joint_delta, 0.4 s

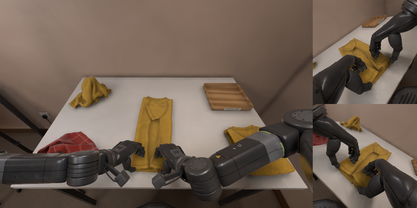R joints 78 34 -111 142 14 -77 110, 300 -16 822, 0 27 -96, 97 25 7, 43, tips 15 18 125, 21 76 126, 4 75 125, -13 76 122, -27 78 109. L joints 61 56 -92 142 21 -59 78, 307 74 821, -5 -26 -96, -90 43 -7, 43, tips 15 -18 124, 21 -76 125, 4 -76 125, -12 -76 121, -27 -78 109. Torso joints 256. Base. Head 0 42. Camera 111 1 1346, 69 0 -72, 0 -100 0

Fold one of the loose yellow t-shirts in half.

R501502500497501505498501t500500500i500499500r500500500l500500500 L500500500500501500499499t500500500i500500500m500500499r500500500l500500500 B500500500 E499500
